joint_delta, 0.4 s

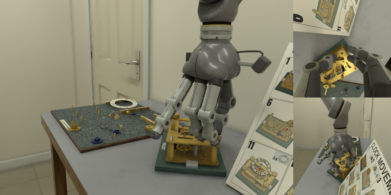R joints -40 71 -69 102 52 79 88, 605 -71 93, 0 0 -100, -97 -25 0, 30, tips 0 -28 176, 30 25 178, 0 25 178, -30 124 158. Torso joints 877. Base. Camera 267 -438 267, 45 86 -22, 89 -46 1

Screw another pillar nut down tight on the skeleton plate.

R503494510502499487436501t500499500i500501500m500500500r500501499 B500500500
